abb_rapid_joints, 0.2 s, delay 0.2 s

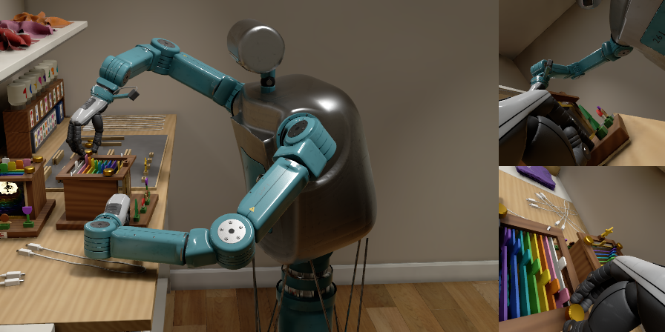R joints 137 44 -110 107 88 -58 43, 574 -151 154, 0 0 -100, 92 39 0, 21, tips 15 29 124, 24 64 126, 6 64 126. L joints 65 30 -50 69 140 -82 -87, 511 66 30, -24 -73 -63, 20 60 -77, 0, tips 21 -44 81, 17 -48 124, 6 -44 75. Torso joints 178. Base. Camera 705 1598 638, -30 -91 -30, -95 31 1
T_ROB_R: MoveAbsJ [136.7,43.8,-109.7,106.9,88.3,-57.8,43.3], vmax, fine, tool0;
T_ROB_R: g_MoveTo 20.8;
T_ROB_R: Set_thumb [14.8,28.5,124.2];
T_ROB_R: Set_index [23.6,64.2,125.6];
T_ROB_R: Set_middle [6.0,64.5,125.9];
T_ROB_L: MoveAbsJ [65.4,29.7,-49.7,69.0,139.8,-82.0,-86.8], vmax, fine, tool0;
T_ROB_L: g_MoveTo 0.0;
T_ROB_L: Set_thumb [20.9,-44.2,80.5];
T_ROB_L: Set_index [17.2,-47.9,124.4];
T_ROB_L: Set_middle [6.1,-43.5,74.6];
Set_torso [177.7];
Set_base [0.0,0.0,0.0];

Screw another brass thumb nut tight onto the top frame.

T_ROB_R: MoveAbsJ [140.9,36.0,-113.9,108.5,80.9,-69.6,77.7], vmax, fine, tool0;
T_ROB_R: g_MoveTo 1.2;
T_ROB_R: Set_thumb [17.4,50.3,116.5];
T_ROB_R: Set_index [22.2,51.7,121.7];
T_ROB_R: Set_middle [6.0,51.7,120.0];
T_ROB_L: MoveAbsJ [65.3,29.6,-49.9,68.9,139.5,-81.9,-86.9], vmax, fine, tool0;
T_ROB_L: Set_thumb [21.4,-44.1,80.6];
T_ROB_L: Set_index [17.0,-47.3,124.3];
T_ROB_L: Set_middle [6.1,-43.6,74.6];
